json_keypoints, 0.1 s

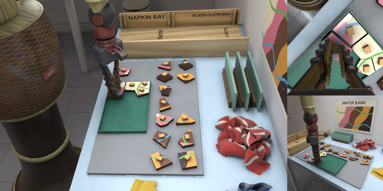R 407 89 60, 0 0 -100, 34 94 0, 13. Camera 970 -654 768, -40 66 -64, 89 45 -9
{"arm": {"points": [407.4, 89.5, 179.5, 402.0, 74.1, 59.5, 413.0, 104.8, 59.5]}}

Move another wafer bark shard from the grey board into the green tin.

{"arm": {"points": [407.0, 89.7, 174.0, 402.0, 75.3, 54.0, 412.3, 104.1, 54.0]}}
